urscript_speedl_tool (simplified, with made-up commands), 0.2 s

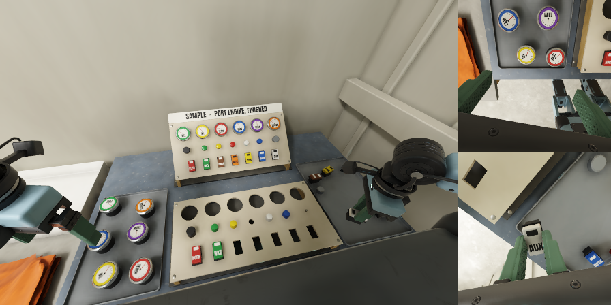R 361 448 228, 0 100 0, 40 0 92, 22. L -295 311 115, 0 100 -1, 100 0 -4, 110. Base. Head -11 44. Camera 1431, 0 69 72, 100 0 0

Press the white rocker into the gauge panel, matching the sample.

right: speedl(in_tool([0.175, -0.109, 0.000, -0.01, -0.02, 1.31]), a=5)
right: rq_move(235)
left: speedl(in_tool([0.000, 0.000, 0.000, 0.00, 0.00, 0.00]), a=5)
left: rq_move(0)
set_base([0.000, 0.000, 0.00])
set_head([0.00, 0.00])
